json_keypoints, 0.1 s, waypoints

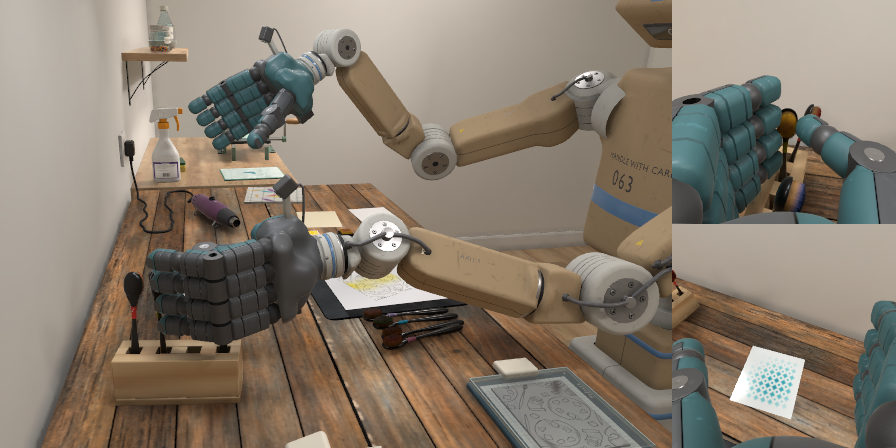R 837 -203 273, 78 32 -53, 38 -92 1, 156, tips 0 -97 180, 43 93 184, 14 93 184, -14 93 184, -43 93 184. L 937 195 148, 99 12 -8, 12 -99 7, 13, tips 0 26 180, 43 -13 184, 14 -13 184, -14 -13 184, -43 -13 184. Camera 904 857 433, -23 -92 -30, -97 23 3
{"right": {"points": [743.6, -241.4, 337.3, 803.6, -121.4, 272.7, 871.2, -284.3, 273.7], "thumb": [0.0, -96.6, 180.4], "index": [42.7, 92.7, 183.6], "middle": [14.2, 92.7, 183.6], "ring": [-14.2, 92.7, 183.6], "little": [-42.7, 92.7, 183.6]}, "left": {"points": [818.7, 181.4, 157.7, 939.5, 179.1, 148.7, 935.5, 211.8, 146.5], "thumb": [0.0, 25.7, 180.4], "index": [42.7, -13.1, 183.6], "middle": [14.2, -13.2, 183.6], "ring": [-14.2, -13.1, 183.6], "little": [-42.7, -13.1, 183.6]}}

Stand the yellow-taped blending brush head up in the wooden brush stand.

{"right": {"points": [743.4, -243.0, 336.1, 803.0, -122.3, 272.4, 872.0, -284.6, 273.5], "thumb": [0.0, -96.8, 180.1], "index": [42.7, 93.1, 183.4], "middle": [14.2, 93.1, 183.4], "ring": [-14.2, 93.1, 183.4], "little": [-42.7, 93.1, 183.4]}, "left": {"points": [818.7, 181.6, 156.5, 938.7, 185.7, 146.9, 936.2, 205.5, 145.6], "thumb": [0.0, 17.7, 177.9], "index": [42.7, -9.5, 182.1], "middle": [14.2, -9.5, 182.1], "ring": [-14.2, -9.5, 182.1], "little": [-42.7, -9.5, 182.1]}}
